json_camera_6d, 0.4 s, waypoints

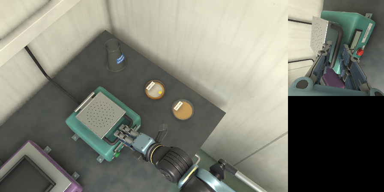R -69 138 947, -63 -23 75, 46 67 59, 26. Camera 1884, -1 -42 -91
{"arm": {"position": [-0.069, 0.138, 0.947], "rotation": [0.632, -0.709, 0.312, 0.456, 0.666, 0.590], "gripper": 0.026}}

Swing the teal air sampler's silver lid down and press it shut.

{"arm": {"position": [-0.019, 0.156, 0.886], "rotation": [0.629, -0.710, 0.318, 0.460, 0.669, 0.584], "gripper": 0.079}}
